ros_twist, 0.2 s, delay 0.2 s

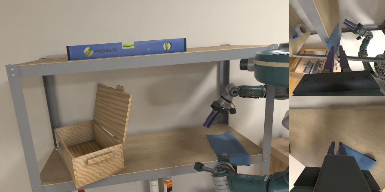R 542 -146 59, 51 18 -84, -52 -71 -47, 14. L 366 132 48, 29 -93 -21, 6 -20 98, 14. Camera 121 933 510, 59 -77 -23, -80 -60 -7

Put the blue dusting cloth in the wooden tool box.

right_twist: {linear: {x: -0.026, y: -0.027, z: 0.074}, angular: {x: -0.10, y: -0.28, z: -0.04}}
right_gripper: {position: 0.017}
left_twist: {linear: {x: 0.077, y: 0.060, z: 0.118}, angular: {x: 0.25, y: -0.66, z: 0.35}}
left_gripper: {position: 0.019}
